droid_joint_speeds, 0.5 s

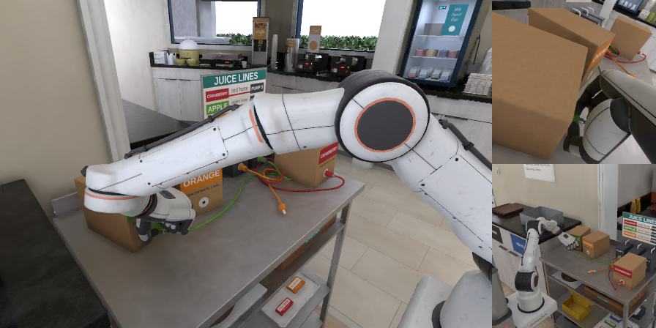R joints -35 45 71 -68 88 113, 717 260 27, 29 3 -96, 14 -99 1, 3, tips 23 49 153, 25 83 156, 9 65 88, -14 62 79, -32 59 72. Torso joints 466. Base. Camera 172 521 504, 62 -66 -44, -72 -69 2

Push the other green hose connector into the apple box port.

[0.02, -0.02, 0.00, 0.07, -0.05, 0.00, 1.00, -0.005, 0.000, -0.001, 0.000, 0.000, 0.000, 0.000, 0.000, 0.000, 0.000, 0.000, 0.000, 0.000, 0.000, 0.000, 0.000, 0.000, 0.000, 0.000]
